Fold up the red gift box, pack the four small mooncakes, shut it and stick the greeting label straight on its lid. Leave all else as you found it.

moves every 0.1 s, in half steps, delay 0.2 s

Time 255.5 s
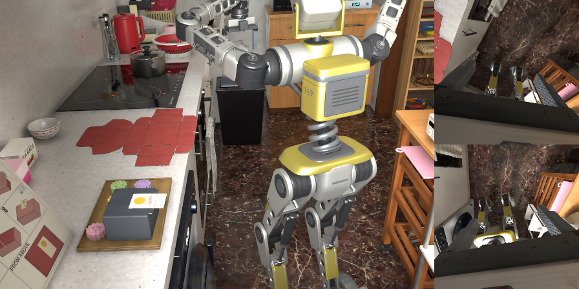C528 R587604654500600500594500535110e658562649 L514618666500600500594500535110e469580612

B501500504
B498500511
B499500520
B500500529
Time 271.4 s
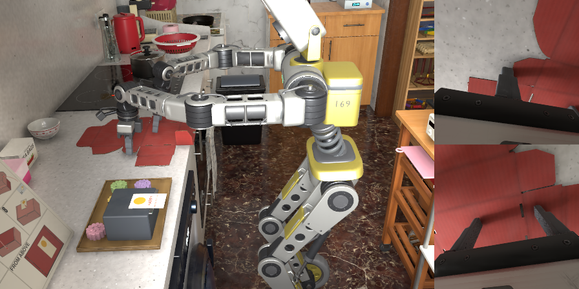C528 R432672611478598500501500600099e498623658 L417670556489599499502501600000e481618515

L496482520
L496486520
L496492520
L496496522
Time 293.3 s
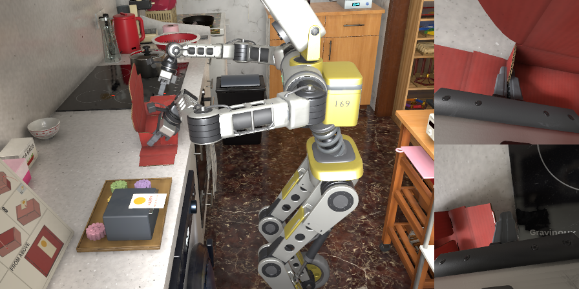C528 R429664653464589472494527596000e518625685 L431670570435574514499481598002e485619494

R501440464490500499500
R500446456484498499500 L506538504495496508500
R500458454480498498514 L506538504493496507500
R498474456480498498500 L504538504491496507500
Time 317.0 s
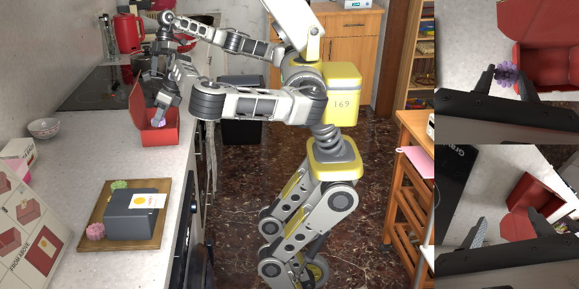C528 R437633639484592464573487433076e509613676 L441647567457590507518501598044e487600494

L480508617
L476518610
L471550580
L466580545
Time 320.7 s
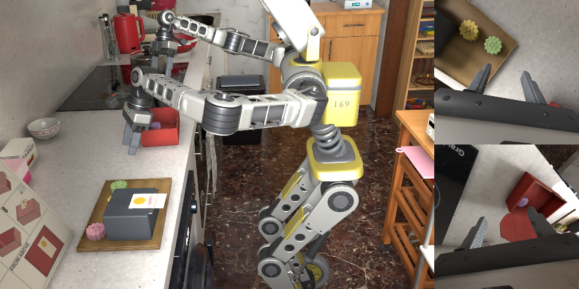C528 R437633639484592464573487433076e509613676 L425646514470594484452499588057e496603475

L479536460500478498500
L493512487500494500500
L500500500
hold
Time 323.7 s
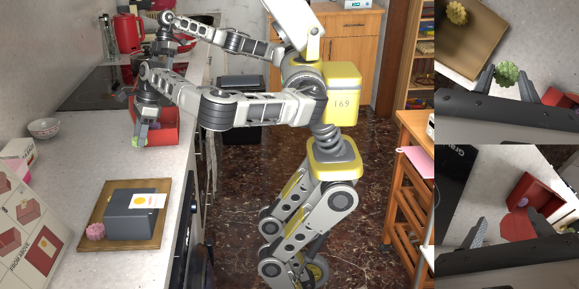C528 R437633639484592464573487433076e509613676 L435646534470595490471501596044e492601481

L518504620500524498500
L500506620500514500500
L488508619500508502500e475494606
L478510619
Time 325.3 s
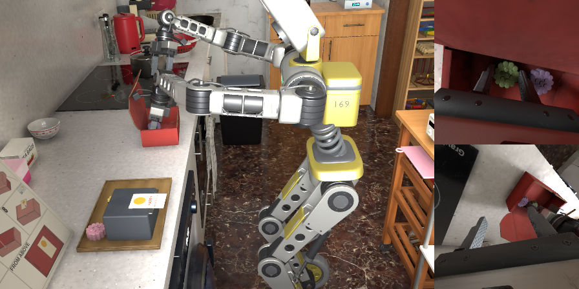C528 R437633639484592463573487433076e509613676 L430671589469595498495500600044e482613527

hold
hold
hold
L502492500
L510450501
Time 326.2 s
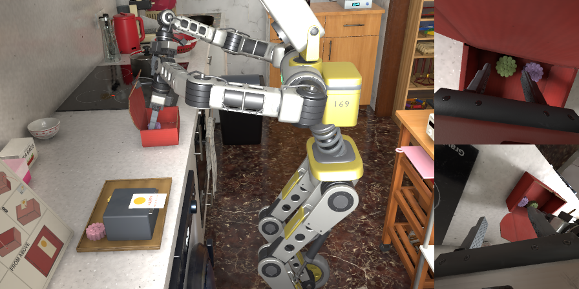C528 R437633639484592463573486433076e509613676 L435654587468595499495500600057e482604522

L527474394
L524492382500496500500
L520500379498492498500
L508502378498482498500
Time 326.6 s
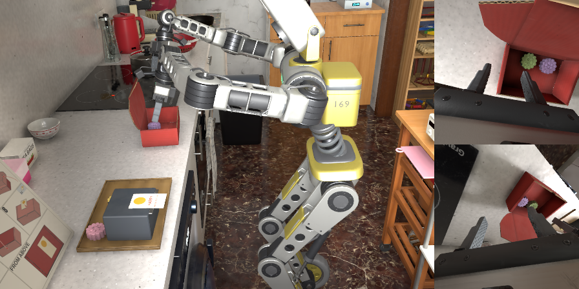C528 R437633639484592463573486433076e509613676 L440646569468595499495500600057e484600507

L497502377500468498500
L480502378500452498500
L468502381498440500500
L462502382498434500500e519498469
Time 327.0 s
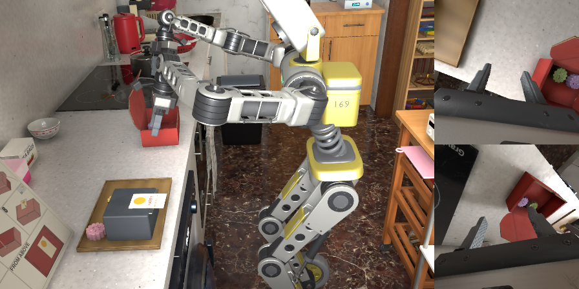C528 R437633639484592463573487433076e509613676 L441646543469595493477500597057e490601485

L460502382500430500500
L462500382500428500500
L462502384500430500500
L462502386498430500500
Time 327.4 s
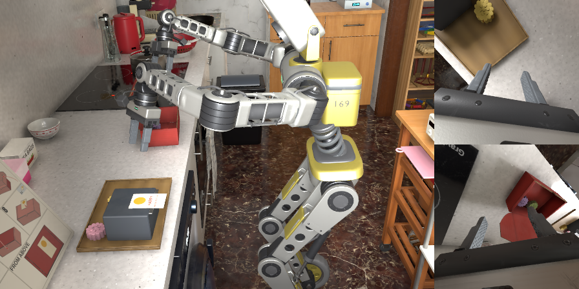C528 R437633639484592464573487433076e509613676 L431646513479595477427500568057e495602476

L463506390498432500500
L468528407500440500500
L474548426500454500500
L484536458498476502500
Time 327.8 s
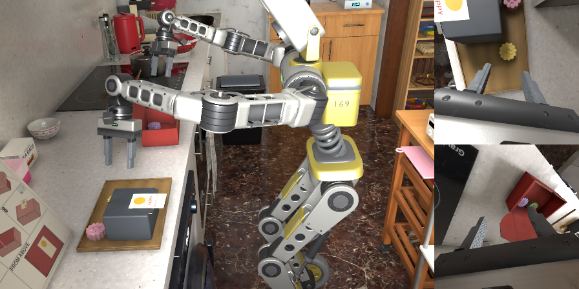C528 R437633639484592464573487433076e509613676 L423649490493595470403501523057e493604478

L495512490498492502500
L500500502
hold
L498500500500502500500
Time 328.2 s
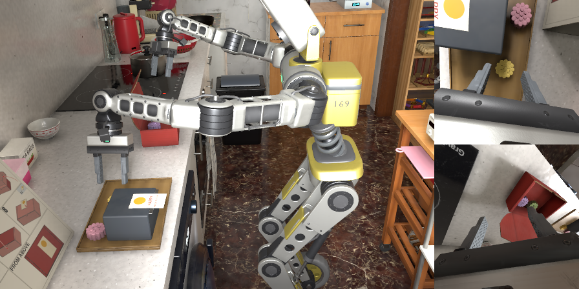C528 R437633639484592463573487433076e509613676 L421653484497595469401500511057e492606480

hold
L500522500
L500564500500502500500
L502582498
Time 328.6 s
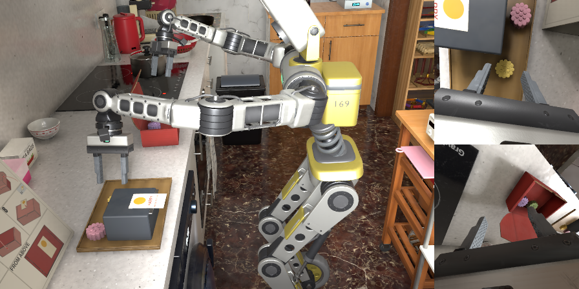C528 R437633639484592463573487433076e509613676 L421655484496595469401500512057e492607480

L500566498
L500538500
L500516502
hold
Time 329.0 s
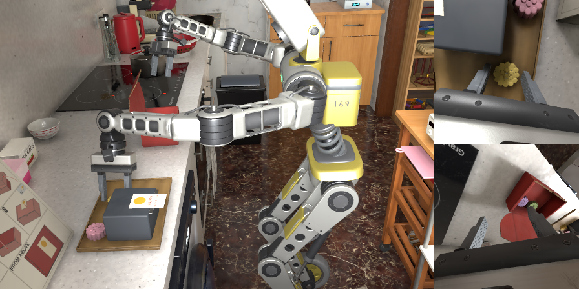C528 R437633639484592464573487433076e509613676 L421669484496595469401500513057e492612478

hold
L500498500500500500484
hold
hold
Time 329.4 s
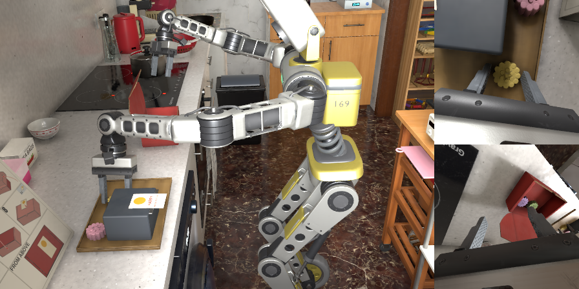C528 R437633639484592463573487433076e509613676 L421670484496595469401500513046e492613478

hold
hold
L500500500500500500496
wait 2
L500448500
L502398504500504500500
L510388529502518500500
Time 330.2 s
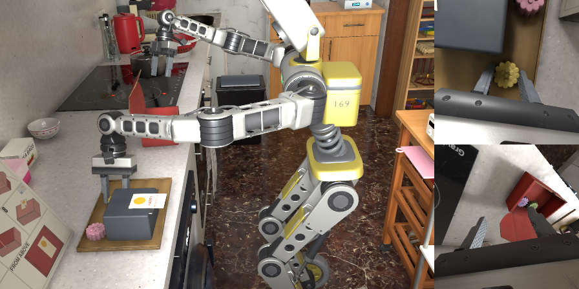C528 R437633639484592464573487433076e509613676 L421669484497595469401501513044e492611479

L519412556500534500500
L529450583498550500500e513470489
L535482605500564498500e511480491
L538498616500572498500
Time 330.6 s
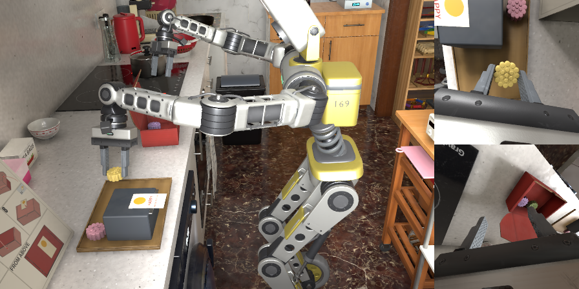C528 R437633639484592463573487433076e509613676 L424647493490595470405500531044e494603477

L540502618500572500500
L540502620502572500500
L540500622502572498500
L538502622500568498500
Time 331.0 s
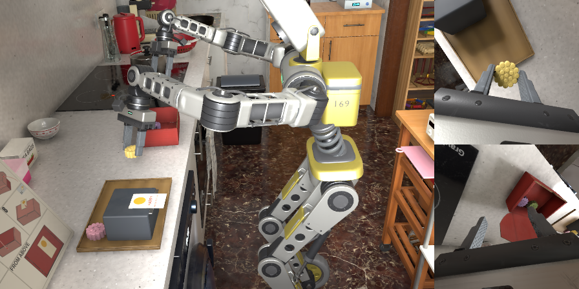C528 R437633639484592463573486433076e509613676 L432646515477595477430500571044e495601476

L534502621500560498500
L528502623502550500500
L522504622502538500500
L513504624500526500500
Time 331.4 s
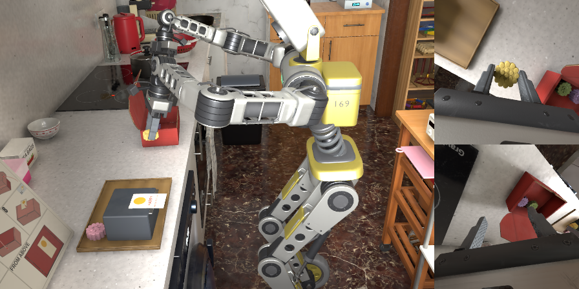C528 R437633639484592464573487433076e509613676 L440646541470595491474501597044e491601483

L507504623500514500500e473490598
L502506621
L498506620
L497506622
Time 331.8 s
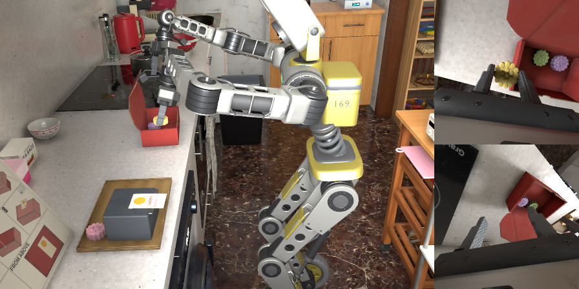C528 R437633639484592464573487433076e509613676 L444647572469595498495501600044e484599508

L498514616
L499548586
L498582552
L496586522
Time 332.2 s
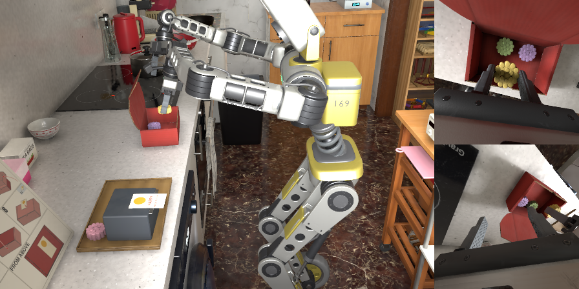C528 R437633639484592464573487433076e509613676 L444649595470595498495501600044e484601528

L497570506
L500552498
L500536498500502500500
L500518498
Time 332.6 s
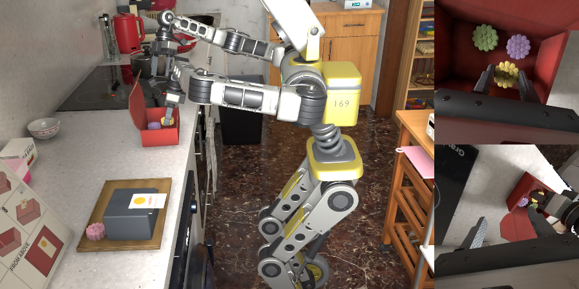C528 R437633639484592464573487433076e509613676 L443667602469595498495500600044e483611535

hold
hold
hold
hold
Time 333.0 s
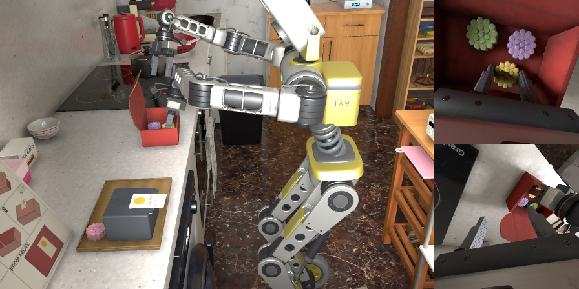C528 R437633639484592463573487433076e509613676 L444671602469595498496500600044e483612535

L498500500500500500513
hold
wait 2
L508472501
L518422502
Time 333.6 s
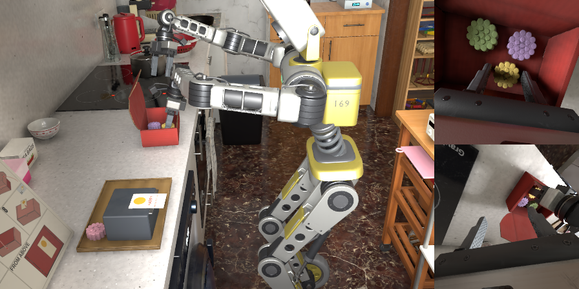C528 R437633639484592463573487433076e509613676 L443671602469595498496500600057e483612535

L521394486
L520398458
L511424425
L499460398
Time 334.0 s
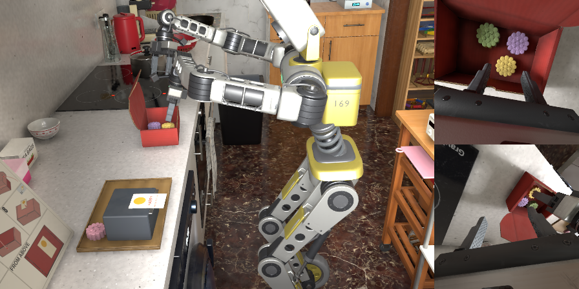C528 R437633639484592463573487433076e509613676 L446657601469595499496500600057e484604532

L492488381
L491500375
L489502375
L487502374498498498500
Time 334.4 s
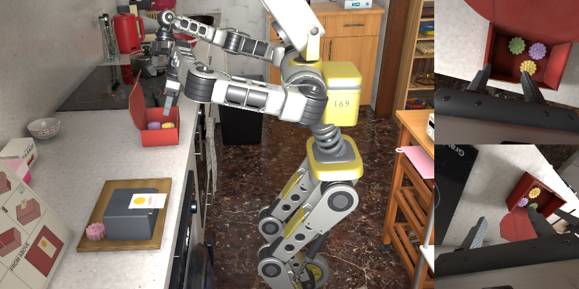C528 R437633639484592463573486433076e509613676 L447646581468595499496500600057e484598512

L483502374498496498500
L479500376498494498500
L474498377496492498500
L470498379494490495500
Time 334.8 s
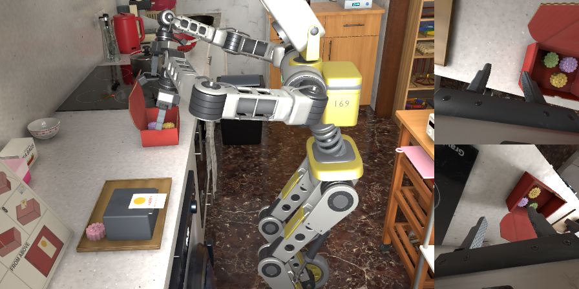C528 R437633639484592463573486433076e509613676 L444646553469595498495500600057e489601488

L466498381494488495500
L466496381494488495500e532500459
L466496379494486496500
L464494380496486498500
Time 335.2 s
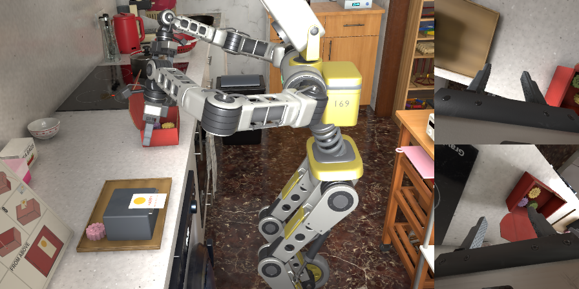C528 R437633639484592463573487433076e509613676 L437645526472596494488503599057e497603473

L464496380494488497500
L466496381494488495500
L466496381494488495500
L466496381494488497500
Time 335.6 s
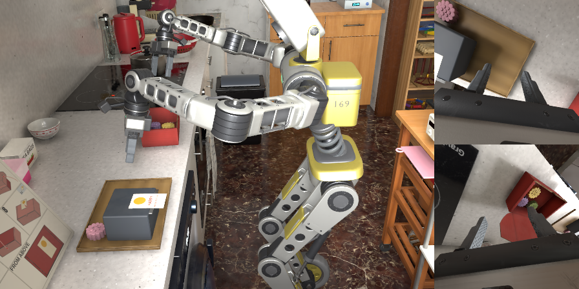C528 R437633639484592463573487433076e509613676 L428644496476596487477508597057e502604466

L464500382494488497500
L460508384496490498500
L461520396496494500500
L463528415
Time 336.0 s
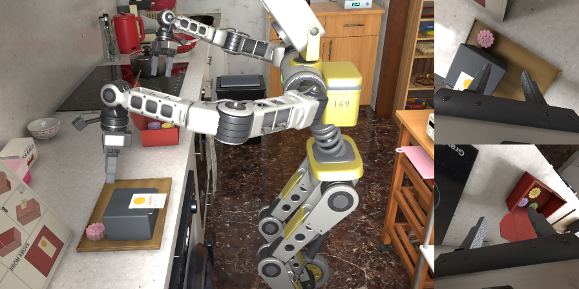C528 R437633639484592464573487433076e509613676 L422644473480596483470511595057e502605467

L473524443498498502500
L486512479
L494502497
hold
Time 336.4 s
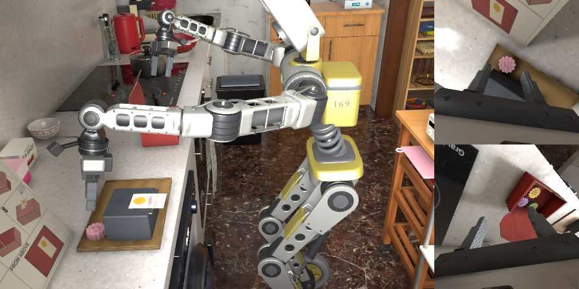C528 R437633639484592464573487433076e509613676 L414649453482596481467512593057e495607475

hold
L498538502498504496500
L498572500499508492500
L498578500
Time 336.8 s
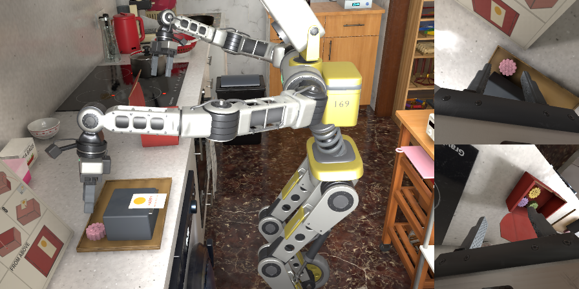C528 R437633639484592464573487433076e509613676 L414649453481596480467512593057e495607475

L500564500500504498500
L502548500
L500534502
L500518502
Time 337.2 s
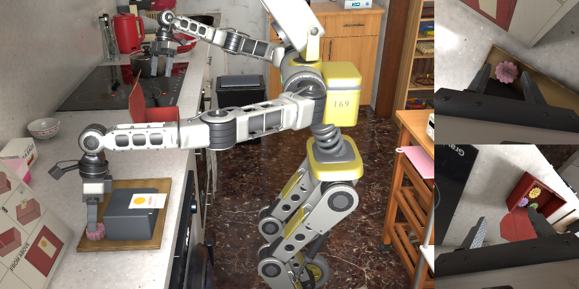C528 R437633639484592464573487433076e509613676 L414664453484597481471514595057e494614475

hold
L500500500
L500500500500500500485
hold
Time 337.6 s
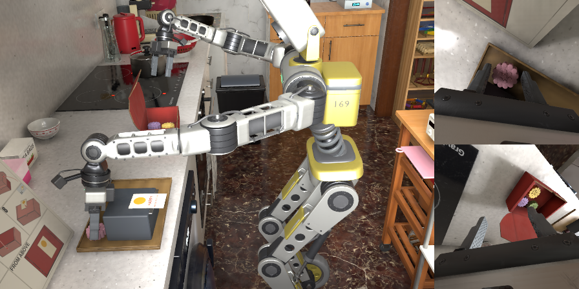C528 R437633639484592463573487433076e509613676 L414669454484597481472514595057e494616475

hold
L500500500500500500493
hold
hold
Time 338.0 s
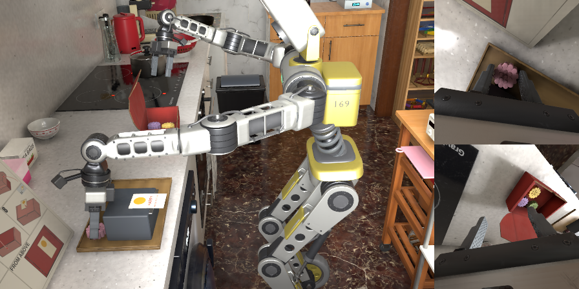C528 R437633639484592464573487433076e509613676 L414669454484597481472514595045e494616475

L499468510
L498436526
L496434550
L496452568
L502464574
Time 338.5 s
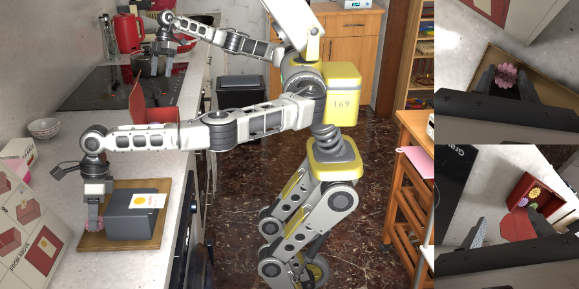C528 R437633639484592464573487433076e509613676 L413662456484597481472514595044e494613475

L505468577
L509472579e502480504
L513474581e499478506
L515476580
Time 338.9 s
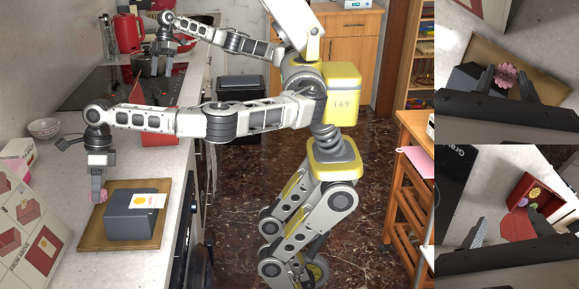C528 R437633639484592464573487433076e509613676 L414653472484597480472515595044e494608476

L514478573
L508486545
L503494514
hold
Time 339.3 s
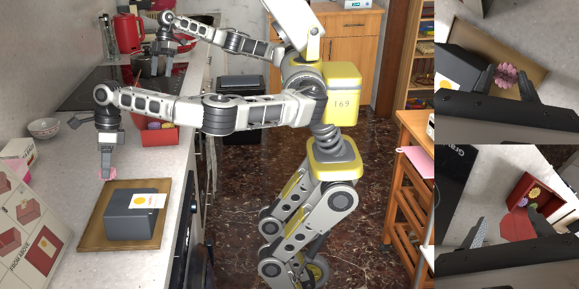C528 R437633639484592463573487433076e509613676 L417647491484597480472515595044e493604478

hold
L522500548500504500500
L544500596500510500500
L551496613500514500500
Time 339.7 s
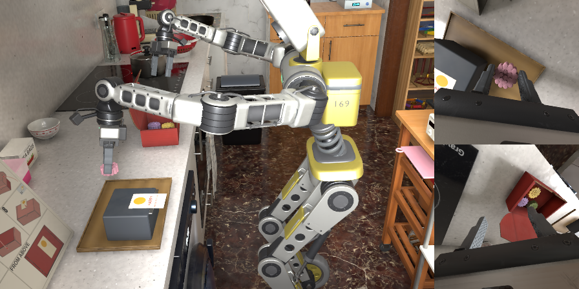C528 R437633639484592464573487433076e509613676 L417647491484597481472514595044e493604478

L551496613502514498500
L553498613500514498500
L552500615500514500500
L548500615500514500500
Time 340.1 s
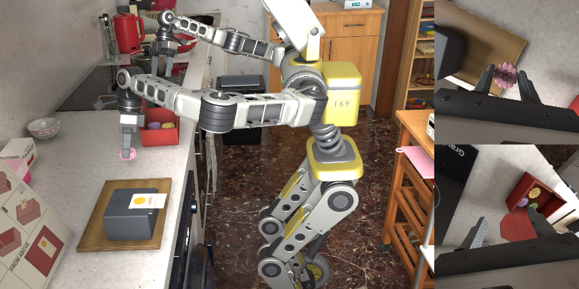C528 R437633639484592464573487433076e509613676 L427647514482597482480514597044e493603479

L547500612500512498500e477486554
L540500616502510498500e476484564
L530500619502508500500
L520502620500506500500
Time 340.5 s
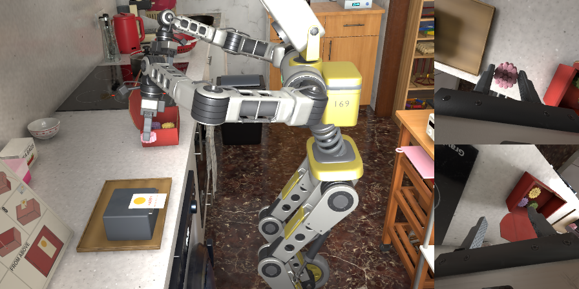C528 R437633639484592464573487433076e509613676 L438647539481597483490515598044e489601488

L512506619500504500500
L504508621
L500514616
L498548588
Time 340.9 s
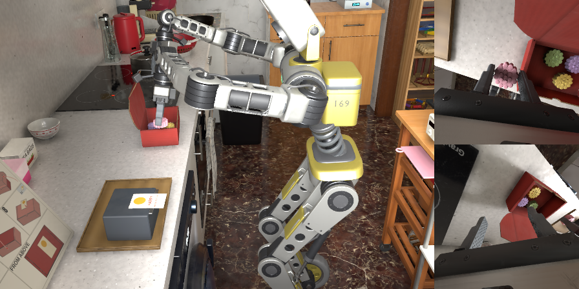C528 R437633639484592464573487433076e509613676 L444647565480597484495515599044e484599508

L497582554
L498586522
L499572506
L500552498
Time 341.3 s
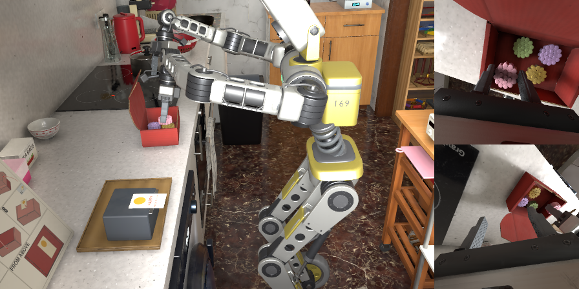C528 R437633639484592464573487433076e509613676 L444660586480597485495515599044e482607528

L498536498
L498518498
hold
L500500500
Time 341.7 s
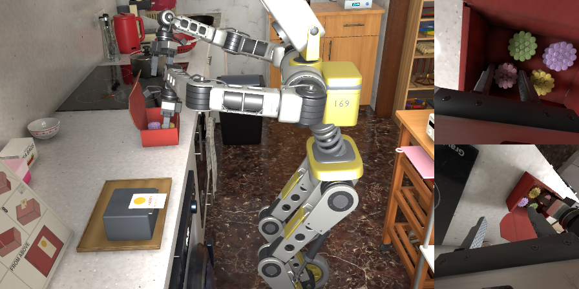C528 R437633639484592464573487433076e509613676 L444670586480597485495514599044e482611527

hold
R496500498 L500500500500500500513
R474498480500500498500
R447494461500500496500 L502492500
R436494452501500494500 L506452499
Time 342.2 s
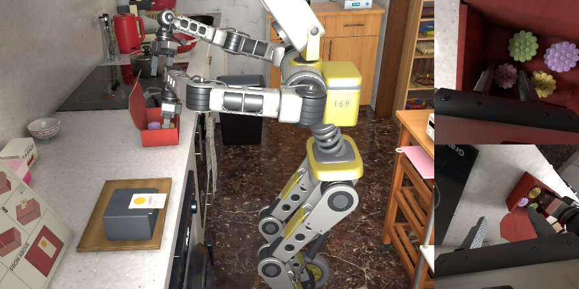C528 R436633639484592463573487433076e509613675 L444670586480597485495514599046e482611527

R439494457 L510410499502498500500
R464494473 L511392491506480499500
R489498491502500500500 L508396477512456495505
L501422464519432492500
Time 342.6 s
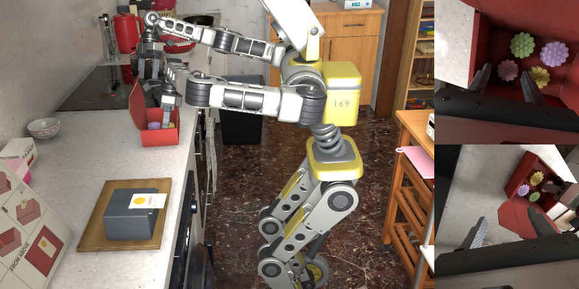C528 R424632630487592463573483434076e498607657 L445660586480597485494514599057e482606526

R498500500 L492448455525414490508
L488462453527406488500
L488466453527406488506
L486468455527406488500
